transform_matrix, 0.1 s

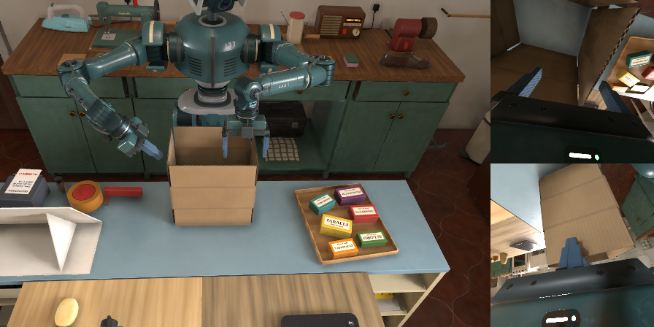R 526 -171 260, 2 67 -74, -100 8 4, 0. L 530 94 270, 18 0 -98, 0 100 0, 110. Base. Camera 1386 -13 1056, -71 9 -69, 7 100 6
right matrix: -0.089 -0.996 0.021 0.526 -0.736 0.080 0.673 -0.171 -0.671 0.044 -0.740 0.260; gripper: 0.000
left matrix: -0.984 -0.001 0.180 0.530 -0.001 1.000 0.002 0.094 -0.180 0.002 -0.984 0.270; gripper: 0.110
base: 0.000 0.000 0.000

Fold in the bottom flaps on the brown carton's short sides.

right matrix: -0.018 -1.000 0.008 0.528 -0.714 0.018 0.700 -0.154 -0.700 0.007 -0.714 0.253
left matrix: -0.984 -0.001 0.179 0.530 -0.001 1.000 0.002 0.092 -0.179 0.002 -0.984 0.270
